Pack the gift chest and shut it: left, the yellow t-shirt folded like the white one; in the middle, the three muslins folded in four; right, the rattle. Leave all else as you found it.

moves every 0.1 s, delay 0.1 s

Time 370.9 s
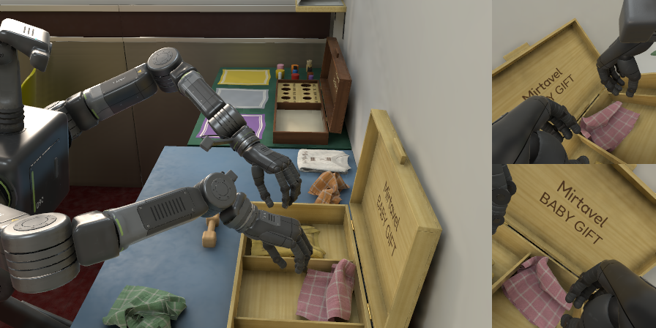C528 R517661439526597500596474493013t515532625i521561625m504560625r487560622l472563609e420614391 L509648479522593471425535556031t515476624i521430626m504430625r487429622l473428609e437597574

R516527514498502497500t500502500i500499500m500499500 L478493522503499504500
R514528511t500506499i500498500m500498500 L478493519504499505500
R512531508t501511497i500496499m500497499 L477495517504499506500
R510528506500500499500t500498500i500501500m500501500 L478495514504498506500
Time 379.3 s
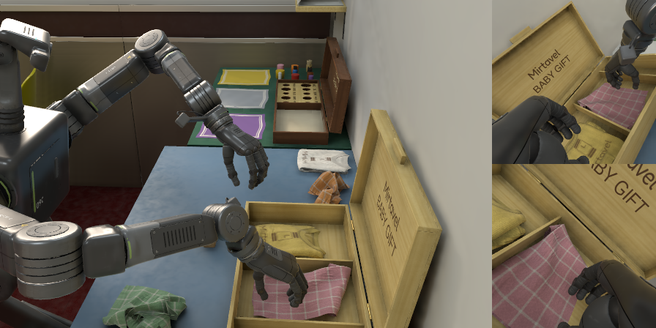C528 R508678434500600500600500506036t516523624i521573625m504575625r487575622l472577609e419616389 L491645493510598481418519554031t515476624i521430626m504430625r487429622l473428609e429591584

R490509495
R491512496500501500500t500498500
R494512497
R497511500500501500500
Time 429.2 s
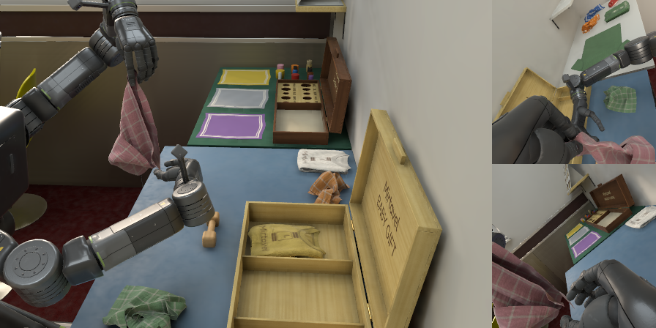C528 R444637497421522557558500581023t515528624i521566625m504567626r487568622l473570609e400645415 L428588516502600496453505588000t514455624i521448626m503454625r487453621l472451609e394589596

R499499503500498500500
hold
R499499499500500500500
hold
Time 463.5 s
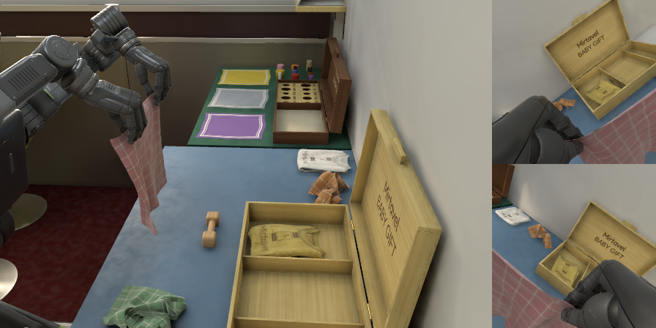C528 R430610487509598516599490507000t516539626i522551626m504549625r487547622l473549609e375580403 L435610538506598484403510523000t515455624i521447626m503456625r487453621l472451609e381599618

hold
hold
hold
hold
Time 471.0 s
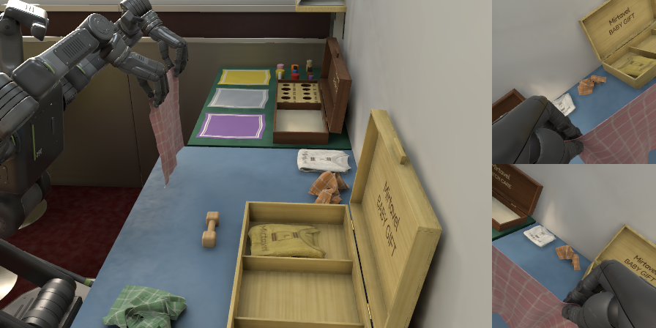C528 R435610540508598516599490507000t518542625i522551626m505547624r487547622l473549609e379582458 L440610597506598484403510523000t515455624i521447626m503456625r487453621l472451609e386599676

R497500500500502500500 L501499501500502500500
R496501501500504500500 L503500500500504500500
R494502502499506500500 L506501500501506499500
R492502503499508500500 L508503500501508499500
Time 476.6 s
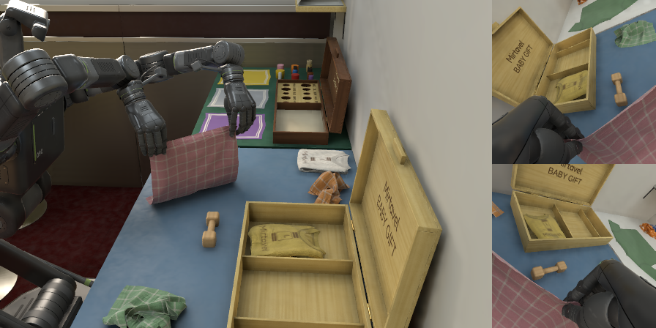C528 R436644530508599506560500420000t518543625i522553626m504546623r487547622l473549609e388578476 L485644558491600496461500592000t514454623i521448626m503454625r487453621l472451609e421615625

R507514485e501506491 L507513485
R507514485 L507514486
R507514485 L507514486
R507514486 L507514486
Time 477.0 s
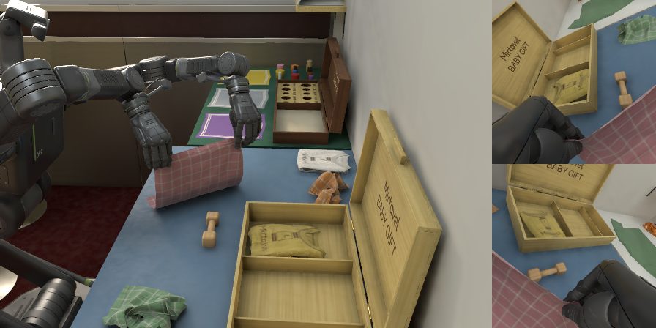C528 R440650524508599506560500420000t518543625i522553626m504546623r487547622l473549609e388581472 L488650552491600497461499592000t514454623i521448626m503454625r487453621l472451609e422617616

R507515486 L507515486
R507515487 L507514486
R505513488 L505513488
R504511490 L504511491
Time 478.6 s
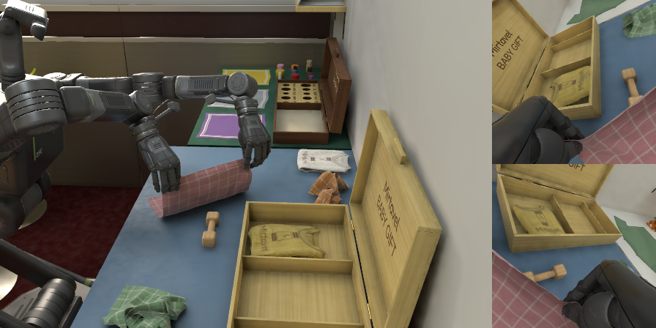C528 R445660515508599506560500420000t518543625i522553626m504546623r487547622l473549609e390586468 L493660543491600497461499592000t514454623i521448626m503454625r487453621l472451609e419621595

R493499513498500499500 L491500514498500500500e507510541
R492499515 L489501517498500499500e506510542
R490499517498500499500 L489500518497500499500e502509540
R489501518498500499500 L489501518497500500500
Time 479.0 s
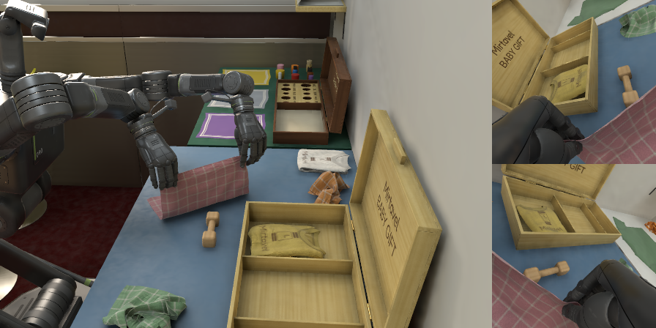C528 R442661522510599504560497420000t518543625i522553626m504546623r487547622l473549609e392585473 L490661550492600494461503592000t514454623i521448626m503454625r487453621l472451609e422626617

R490502517498500499500 L489502517497500500500
R491503516498500498500 L489503517497500499500
R491504516498500498500 L490504516497500499500
R491506516498500498500 L491506516497500499500
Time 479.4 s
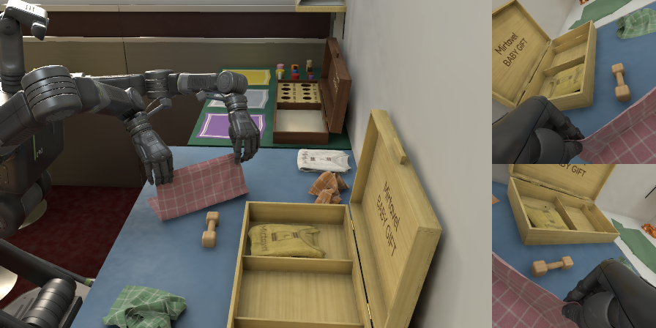C528 R438662528512599501560494420000t518543625i522552626m504546623r487547622l473549609e394584479 L486662556493599490460506592000t514454623i521448626m503454625r487453621l472451609e422629628

R491508515498500498500 L491508515497500499500
R491510515497500498500 L491511515497500499500
R491512514497500498500 L491511514497501499500
R492512512497500499500 L492511513497501499500
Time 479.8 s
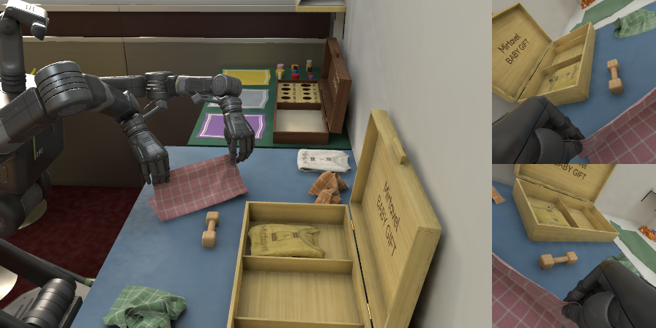C528 R435667535515599497560488421000t518543625i522552626m504546623r487547622l473549609e398585489 L482667563495599485461512591000t514454623i521448626m503454625r487453621l472451609e418635641

R493510510498500499500 L494509510497500499500
R495507507499500499500 L495507507
R496505504499500499500 L496505504
hold
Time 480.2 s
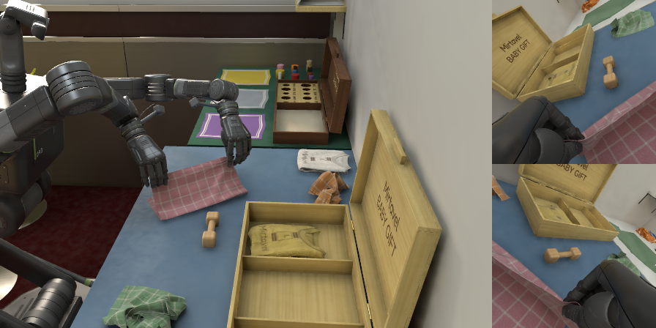C528 R433670538516598494559486421000t518543625i522552626m504546623r487547622l473549609e400587495 L481671566496598483461514591000t514454623i521448626m503454625r487453621l472451609e416638646

hold
hold
L499498500499500500500
hold
R499500500 L499500500
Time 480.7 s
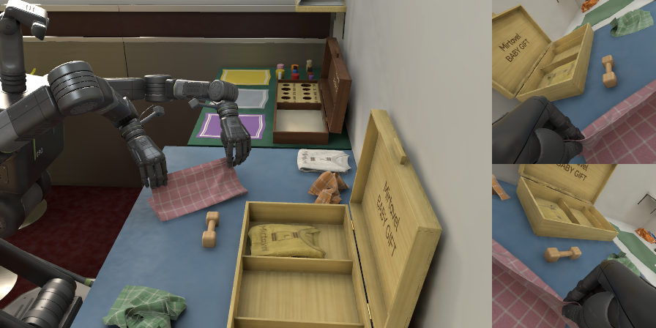C528 R433671538516598494559485421000t518543625i522552626m504546623r487547622l473549609e400587495 L481671566496598482461515591000t514454623i521448626m503454625r487453621l472451609e416639646

R498501502 L498501501500500499500
R497503504498501499500 L497503502499500498500
R495505506497502499500 L496505504499500497500e497503508
R494508508497502499500 L496507506498501497500e495504510
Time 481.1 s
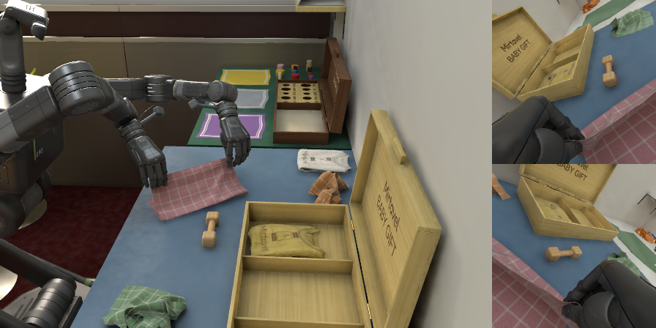C528 R432671539517598493559484421000t518543625i522552626m504546623r487547622l473549609e401587497 L480671567497598481461516591000t514454623i521448626m503455625r487453621l472451609e416640647

R494510509496502499500 L496509507497501497500
R494511509495502499500e510518519 L496511507496500497500
R494511509495503498500e513526515 L495511506496500496500
R494512509495502498500e513528513 L495511506495500496500
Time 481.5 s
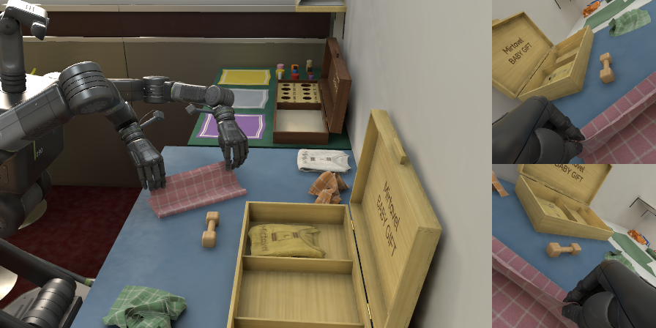C528 R430676543518597486556478420000t518543625i522552626m504546623r487547622l473549609e405595506 L479676570502597477462522590000t514454623i521448626m503455625r487453621l472451609e412644654

R495512508495502497500e511526514 L496511506495500497500
R495513507495501497500e510529513 L496512506495500497500
R495514507495501497500e509530513 L496513505494501497500
R495513506495501496500e507527513 L496513504494501497500
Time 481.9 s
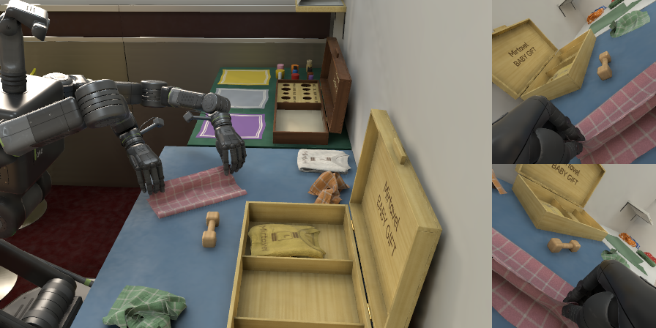C528 R428682547521595478553470421000t518543625i522552626m504546623r487547622l473549609e409606512 L478682573507595470464531588000t514454623i521448626m503455625r487453621l472451609e408649658

R496512505495501496500e505524513 L497512504495501498500
R497509503496500497500 L498508503495501498500
R498506502497500498500 L498506502
R498505501498500499500 L499504501498500499500
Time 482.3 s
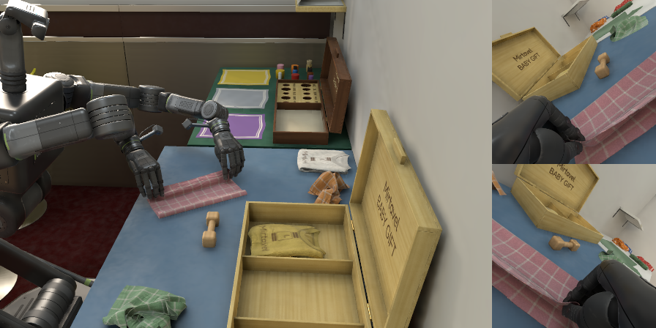C528 R428686549525593472551463422000t518543625i522552626m504546623r487547622l473549609e410612516 L477686574509592463466538586000t514454623i521448626m503455625r487453621l472451609e405654660

hold
L500499499
hold
hold
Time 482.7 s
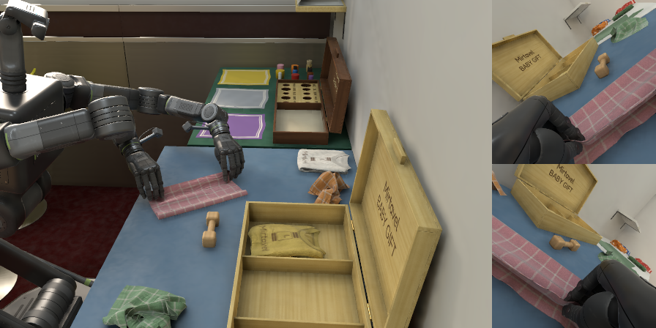C528 R427687549526592470550461423000t518543625i522552626m504546623r487547622l473549609e410614517 L477687574510592461466540585000t514454623i521448626m503455625r487453621l472451609e405655660

hold
hold
R498499500501500500500t501528486i497481492m500498499r500502501l499502500 L498498501501500501500t505475487i498517492m502504496r500497501l500498501
R497499502502500501500t498508495i499496497m500510501r500508500l497510501 L497498503502500501500t503495496i499501499m501492500r500492501l498490502
R496498503502500502500t497487499i500515500m500524503r498526502l498519501 L496498503503500501500t501517501i500485500m501480501r498475502l499480501
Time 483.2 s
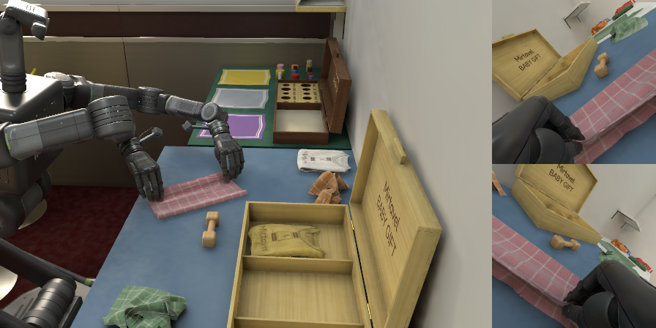C528 R427687550525592472551462422000t518543624i522553626m504548623r487550622l471553610e410614517 L477687575509592463466538586000t514454623i521447626m503452624r487450622l471447610e405655660

R496498503502500502500t497477500i499519500m500526502r499527501l500520500 L496498503503500501500t501526502i501481500m499473503r499477500l500479500
R496498503503500501500t498474501i499520499m500518501r501516499 L496498503503500501500t500529502i499482499m501478501r501484499l501487499
R496499504503500501500t500486501i499511499m500507500l501508499 L496499503503500501500t500514500r502493499l501492499
R497499504502500501500t500495500i500504499r501501499l501506499e501504499 L496499503503500501500i499496499m501498499l501495499
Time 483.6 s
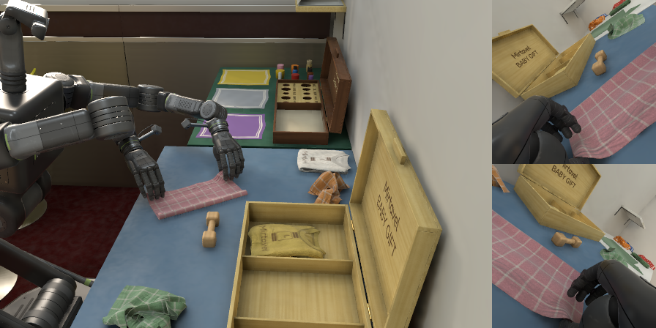C528 R426687551523594475551466421038t515521624i521574625m504574626r487574622l471573610e410613517 L475687577508594467465534587039t515480624i521426626m504426626r487426622l471427610e405653662

R497499504502500502500e502507497 L496499504503500501500
R497499503503501502500i500499500l501502500e501504498 L497499504503500501500l501499500
R497499502 L497499503502500501500
R497499502 Lt499502501
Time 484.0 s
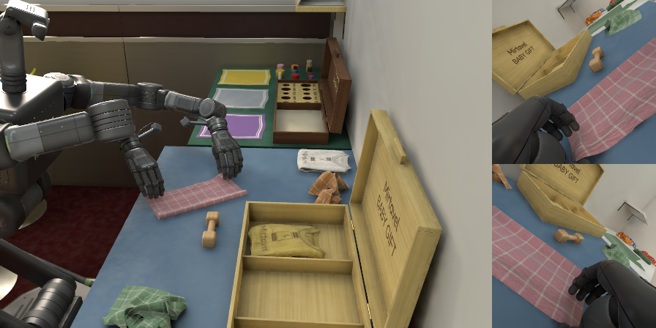C528 R425687553521595477552470420040t515519624i521574625m504574626r488575622l473577609e411615516 L474687579506595470464530589040t515481624i521426625m504426626r488425622l472423609e404651663

L498499500501501500500t500500501
hold
L499499499500500500500
Lt500501500
Rt500501500
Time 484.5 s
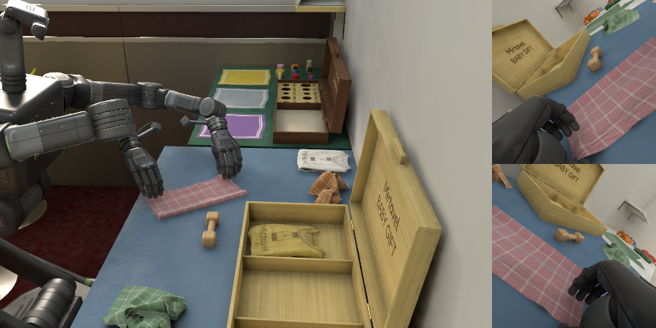C528 R424687554521595478552470420040t515519624i521574625m504574626r488575622l473577609e411615516 L474687579506595471465529589040t515480625i521426625m504426626r488425622l473424609e405651662

R499499499501500500500
R498497501502499501500 L498497501501500500500
R497494503502499501500 L496494503502500501500
R496490506503500502500 L495490506503500501500
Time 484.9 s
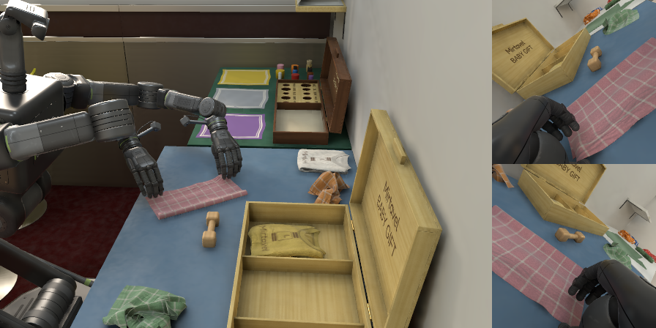C528 R424686554520596480553472420039t515520624i521574625m504574626r488575622l473577609e411614516 L474686580505596472465528589040t515481625i521426625m504426626r488425622l473424609e404650663

R495487507504500503500t500499500 L495486507504500501500
R496483506504500503500 L495482506505500501500
R497479504504500502500 L496479504505500502500
R497477503504500502500 L497477504504500502500
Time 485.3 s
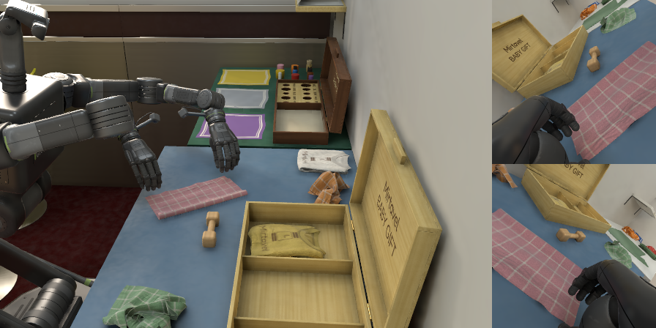C528 R422680557516598485554479418040t515519624i521574625m504574626r488575622l473577609e410611514 L472680583503598478464522591040t515481625i521426625m504426626r488425622l473424609e405646665

R497476502504500502500 L497476503504500501500
R498475502503500502500 L497474502504500501500e503482500
R498474501503500502500 L497473501503500501500
R498476500e495483496 L498475501502500501500
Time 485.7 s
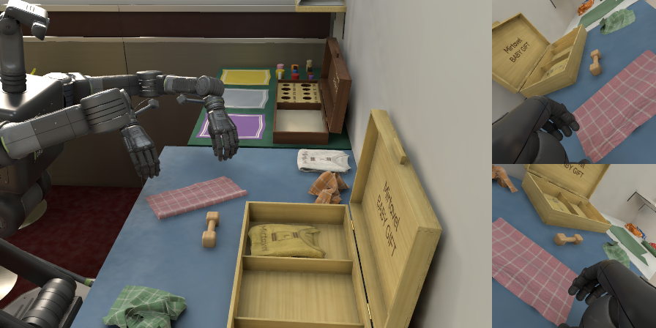C528 R422670559513599490554484417040t515519624i521574625m504574626r488575622l473577609e409605511 L471670584502599483464516592040t515481625i521426625m504426626r488425622l473424609e406639665

R499479500e495483497 L499478500
R499484500e495486498 L499483500
R499488499 L499487499
R499494499
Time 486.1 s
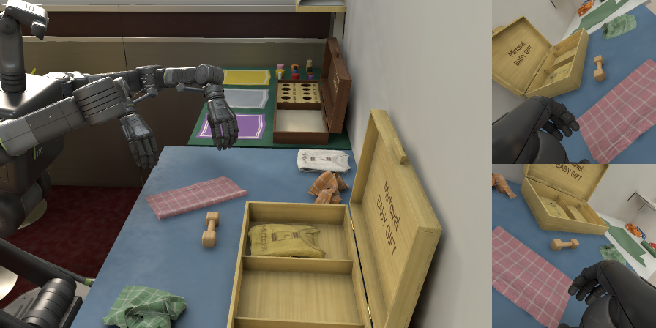C528 R421663559513599490554485417040t515519624i521574625m504574626r488575622l473577609e407600510 L471663585501599484464516592040t515481625i521426625m504426626r488425622l473424609e406636664

hold
R499499499
L499498499501500500500
hold
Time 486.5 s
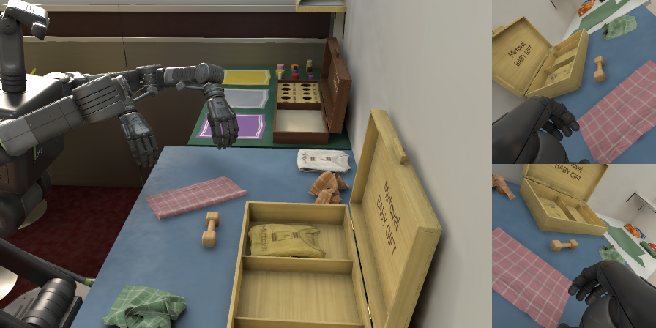C528 R422662559513599490554485417040t515519624i521574625m504574626r488575622l473577609e407599510 L471662584501599484464515592040t515481625i521426625m504426626r488425622l473424609e407635664

hold
hold
Lt500503500i501496501m500498500r500501499
Lt500513501i501486502m500490501r500513494l501505499
Lt500523500i502476500m501479501r501530476l504522491
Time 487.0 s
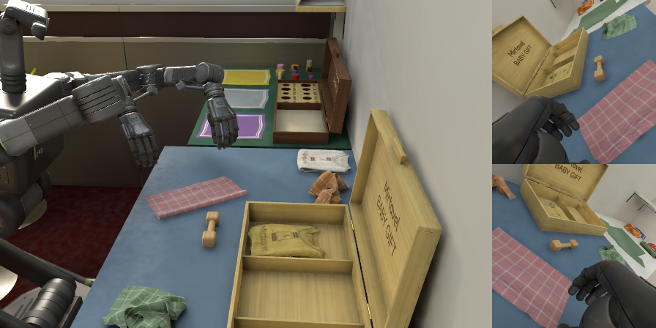C528 R422662559513599490554485417040t515519624i521574625m504574626r488575622l473577609e407599510 L471662584501599484464515592050t515485625i521419627m504422626r488430620l473425609e407635664

Lt500526498i502476498m502473500r502531457l507537470
Lt500519497i502486498m502479498r499518455l504529457
Li501493498r501504472l502512465
Lm500496499r501500492l500500482
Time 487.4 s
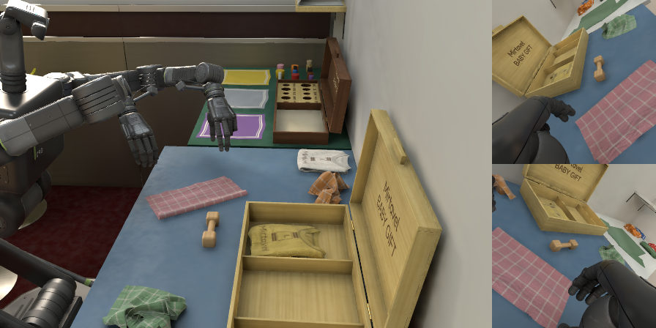C528 R422662559513599490554485417040t515519624i521574625m504574626r488575622l473577609e407599510 L471662584501599484464515592096t515511623i524396625m506396625r489460572l479462571e407635664

Lt500501500m500499500r501500498
Li500499500r501500498l501499497
hold
Rt500497501i500504501m500501500r500499500
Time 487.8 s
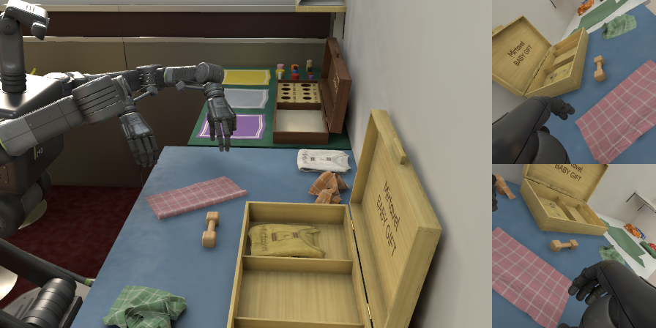C528 R422662559513599490554485417040t515519624i521574625m504574626r488575622l473577609e407599510 L471662584501599484464515592096t515513623i524394624m506394625r490460567l479461560e407635664

Rt500489502i501512502m500509501r500489496l501495499
Rt500478501i502523501m501520501r501473480l504476491
Rt501475498i502522499m502527500r502469460l506464474
Rt500481497i502518497m502522499r502481456l504472459
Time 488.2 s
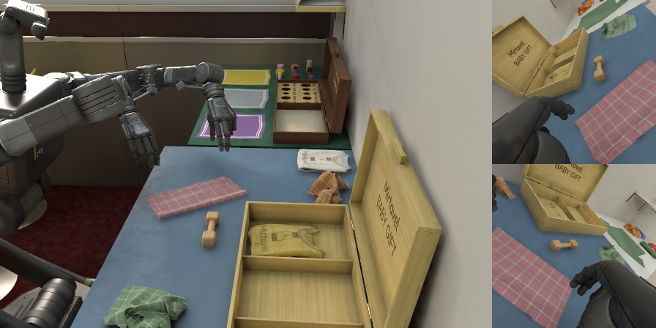C528 R422662559513599490554485417074t515502626i522593627m504589627r488553607l476559604e407599510 L471662584501599484464515592096t515512623i524394624m506394625r491460566l479461560e407635664

Rr501493471l502487465
Rm501504499r501499489l500500481
Rr500500498l500501492
Rt500506501i500498500m500498499r500500496l500501496 L499499500t500498501i500505501m500503500
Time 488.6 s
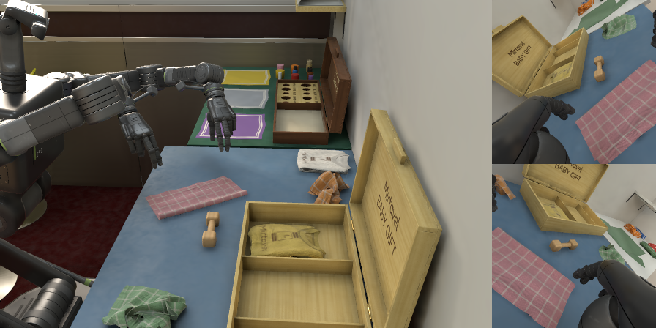C528 R422662559513599490554485417096t515488623i524606624m506606626r490540570l478539563e407599510 L471662584501599484464515592096t515512623i524394624m506394625r491460566l479461560e407635664

R500499497501498500500t500512501i500492501m500493500 L498499500500498500500t500492501i500511501m500508500
R501499495501496500500t500515501i500488501m500488500 L497499501500497501500t500489501i500514500m500513500
R503499491501494499500t500512500i500487500m500488500 L496499501500495501500t500488500i500512500m500513500
R505499488502492499500t500505500i500488500m500488500e497493483 L495499502499492502500t500488500i500505500m500512500
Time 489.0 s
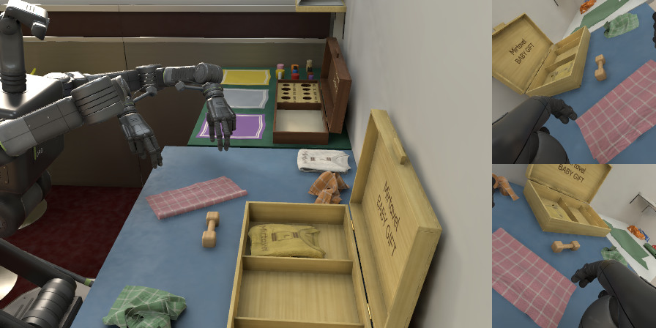C528 R423662557513599492558486420074t515504624i524592625m506594625r490540567l478539560e407599507 L470662585501599484460514590078t515501624i524410625m506407625r491460566l479461560e406635665

R508499485502489499500t500505500i500495500m500495500e495489475 L494499503499490502500t500494500i500506500m500505500
R509500483502487498500i500496500m500495500 L493499503499489503500t500494500m500505500
R510500483503486498500t500505500i500499500m500499500r500500499 L492500502499487503500t500492500i500504500r500500499
R511500484503486499500t501512499i500494500m500495499r500501498l501500498 L492500501499487503500t500498500i500501500m500501500
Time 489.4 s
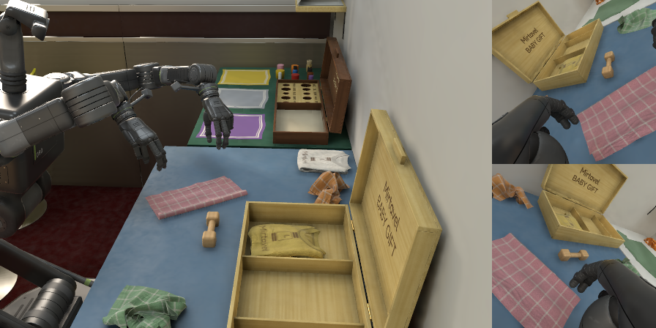C528 R426663552516599497570486429063t515508624i524586625m506587625r490540567l478539560e405596499 L468663586499599483447514584063t515493624i524415625m506414625r491460566l479461560e404635668

R511500486503486499500t500501500i500499500m500499500r500500499l501500500 L492500501499487502500t500499500m500501500
R511501487503486499500t500497500m500498500 L492500501499488502500t500501500
R511501488503486499500r500500501 L492501501499488503500
R512501489503486499500t500497500 L491501501499487503500
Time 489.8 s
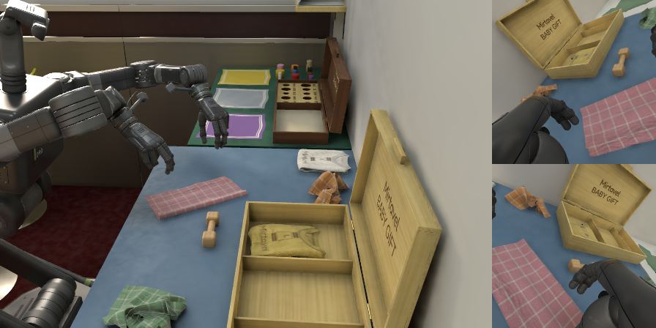C528 R432663546517598506584489447059t515510624i524584625m506585625r490540566l479539560e403597481 L465663587499598481430513571060t515490624i524416625m506415625r491460566l479461560e400634672

R513501490503486499500 L491501500499487502500e494495506
R513501491503487499500 L490501498498487502500
R514501491503487499500 L490501497498487503500
R514502492503486500500 L489502496498487503500
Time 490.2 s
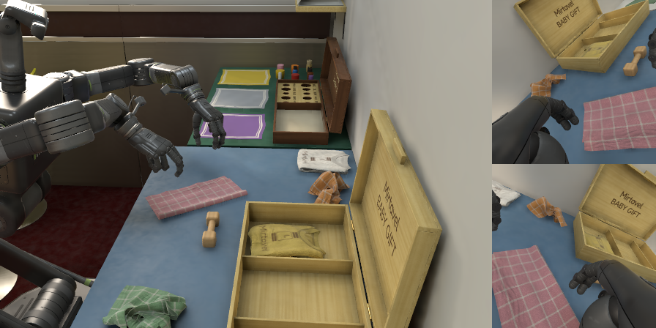C528 R438664543516598513593490464060t515509624i524584625m506584625r490540566l479539560e399600470 L461664587499598478418512555060t515490624i524416625m506415625r491460566l479461560e398632675

R515503492503486500500 L489502494498487502500
R515503492504486500500 L488503492498487502500
R514503493504486500500 L489503492498487502500
R514503494504487499500 L489503491498487502500
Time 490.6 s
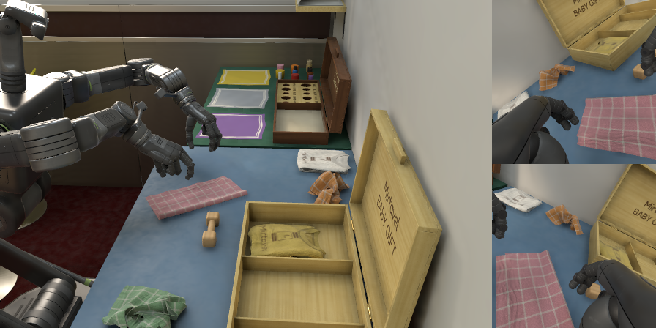C528 R444666541512597519598491481060t515509624i524584625m506584625r490540566l479539560e396604462 L457666584501597476409511541060t515490624i524416625m506415625r491460566l479461560e397633675

R513503496503487499500 L490503491498486502500
R512504497503486500500 L491504491498486502500
R512504498503486501500 L492504490497487502500
R512504499504486501500 L492504489497487501500e509501490
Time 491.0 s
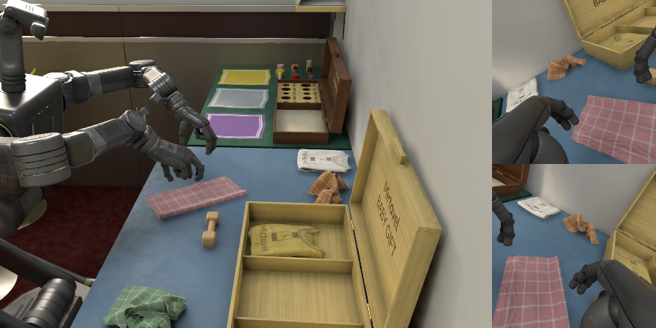C528 R450668540507596526600492503060t515509624i524584625m506584625r490540566l479539560e392610454 L454668580503596472402509519060t515490624i524416625m506415625r491460566l479461560e400634672

R511504500504486501500 L492503488497486501500
R511505501503486501500 L492504486498486501500
R511504502502486501500 L493505485498487501500
R510505503502486501500 L494505485498487501500
